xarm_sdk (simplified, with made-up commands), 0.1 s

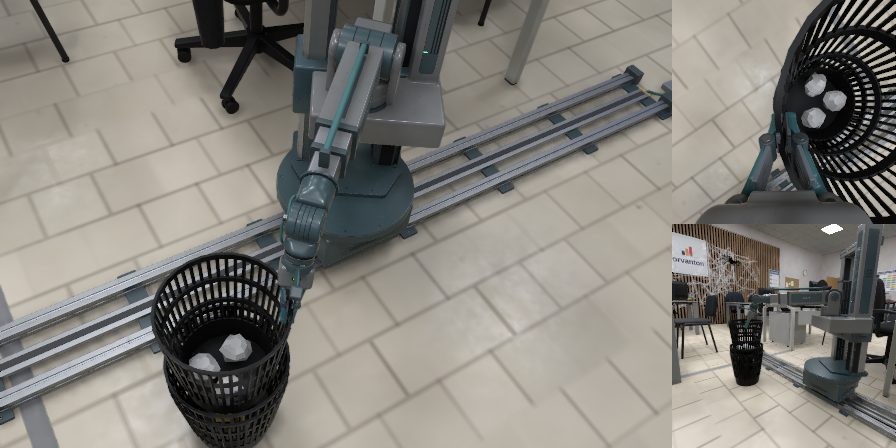R 673 -151 540, 39 -11 -91, 1 -99 12, 4. Base. Camera 1399 -143 1772, -62 6 -78, -2 100 9
arm.set_servo_cartesian([673.2, -150.9, 540.0, 172.7, -22.8, 3.3])
arm.set_gripper_position(32)
base.move(0.0, 0.0, 0.0)

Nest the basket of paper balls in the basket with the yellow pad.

arm.set_servo_cartesian([672.4, -151.5, 480.0, 171.6, -22.4, 3.5])
arm.set_gripper_position(0)
base.move(0.0, -0.1, 0.0)
